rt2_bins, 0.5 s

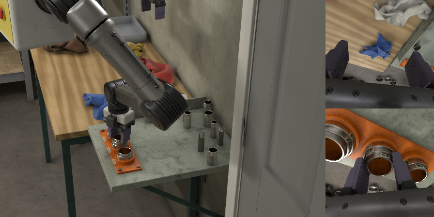R 229 -113 58, 0 0 -100, 39 -92 0, 41. L 563 239 329, 0 0 -100, 0 -100 0, 94. Camera -450 -1513 1057, 45 74 -50, 86 -51 1

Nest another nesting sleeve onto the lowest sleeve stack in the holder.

0 135 132 139 128 128 134 103 128 128 128 128 128 128 0
